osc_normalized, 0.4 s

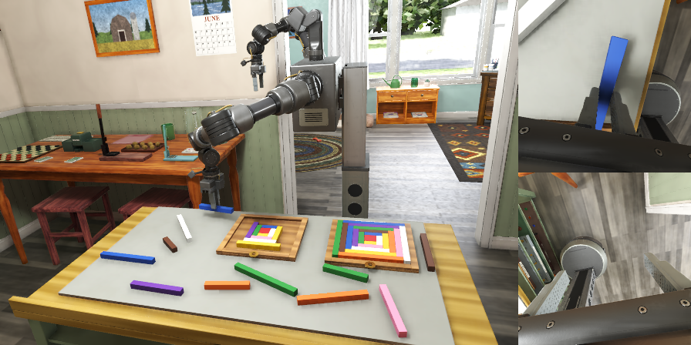R 414 -349 437, 0 0 -100, 0 -100 0, 110. L 427 388 76, 0 0 -100, -17 -99 0, 18. Base. Camera -155 1640 711, 27 -90 -35, -96 -26 -8

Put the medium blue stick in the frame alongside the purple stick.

[0.000, 0.000, 0.000, 0.000, 0.000, 0.000, -1.00, -0.201, 0.140, 0.006, -0.003, 0.000, -0.439, 0.85, 0.000, 0.000, 0.000]
